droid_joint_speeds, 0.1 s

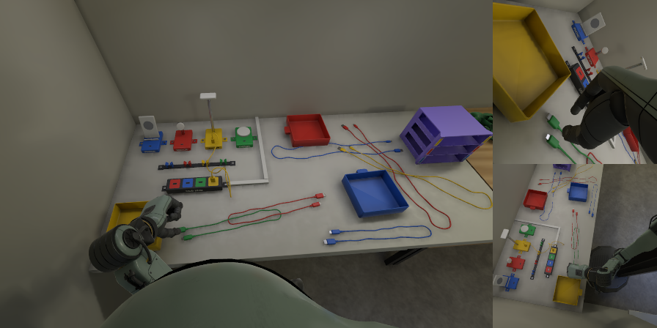R joints -36 -1 138 -41 -108 7, 445 97 62, 2 -38 -93, 100 -4 3, 12, tips 20 34 149, 20 78 150, 8 52 90, -13 49 80. Torso joints 547. Base. Head -17 51. Camera 102 -22 720, 60 -18 -78, -29 -96 0

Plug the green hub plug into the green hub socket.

[-0.04, -0.01, -0.05, -0.10, 0.03, -0.02, 0.90, 0.000, 0.000, 0.000, 0.000, 0.000, 0.000, 0.000, 0.000, 0.000, 0.000, 0.000, 0.000, 0.000, 0.000, 0.000, 0.00, 0.00, 0.00]
